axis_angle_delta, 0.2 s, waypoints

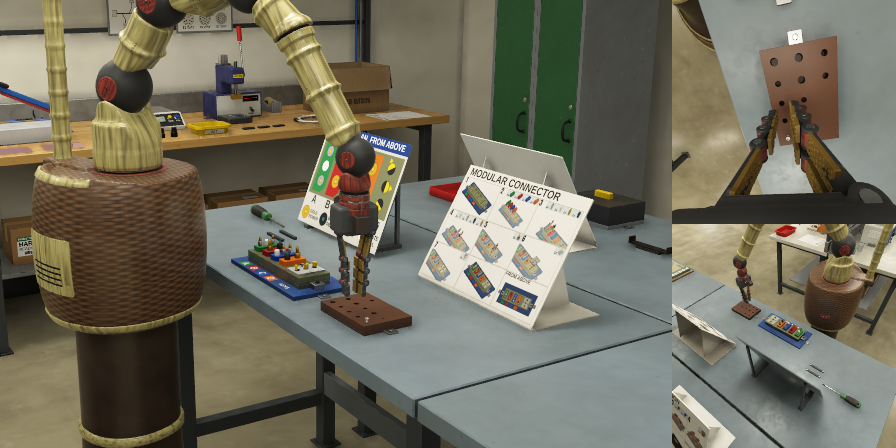R 204 -562 82, 0 2 -100, 92 -38 -1, 17. Base. Camera -1178 -1857 725, 69 67 -26, 70 -72 0

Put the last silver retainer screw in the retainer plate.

position: -1.5 -4.4 -0.6; rotation: -0.09 0.01 -1.00 7.7
base: 0.0 0.0 0.0
